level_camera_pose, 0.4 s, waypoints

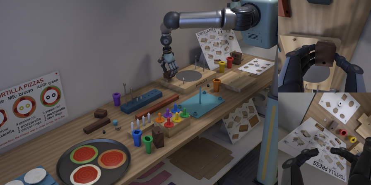R 666 628 2223, 0 100 0, -15 0 -99, 28, tips 0 -24 129, 23 102 129, 0 22 131, -23 103 129. L 140 848 1851, 5 100 -1, -67 5 74, 44, tips 0 32 144, 23 -30 147, 0 -30 147, -23 -30 147. Base. Camera 949, -4 47 88, 100 8 0
R667657806500600500485500401028t500500500i500500500m500500500r500500500 L535712713505600499433505574044t500500500i500500500m500500500r500500500 B500500500

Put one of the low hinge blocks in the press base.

R667657806500600500485500401029r500499500 L535712713503600499433503574029t500473491i500515497m500515496r500515497
